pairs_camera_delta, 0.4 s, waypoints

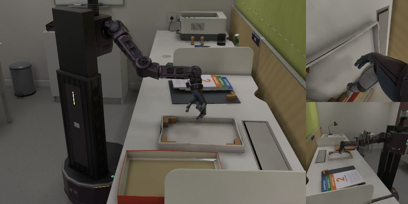R 195 57 1585, -53 82 -22, 84 54 2, 50, tips 12 8 104, 20 70 105, 6 71 105, -8 33 55, -18 33 50. Base. Camera 812, -1 -91 -42

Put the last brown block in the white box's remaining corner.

position x=+0 y=+0 z=+0 grip=-1 thumb thumb_x=+0 thumb_y=+0 thumb_z=+0 index index_x=+0 index_y=+0 index_z=-1 middle middle_x=+0 middle_y=+0 middle_z=+0 ring ring_x=+0 ring_y=+0 ring_z=+0 little little_x=+0 little_y=+0 little_z=-1 | base forward=+3 left=-2 turn_left=+5.9
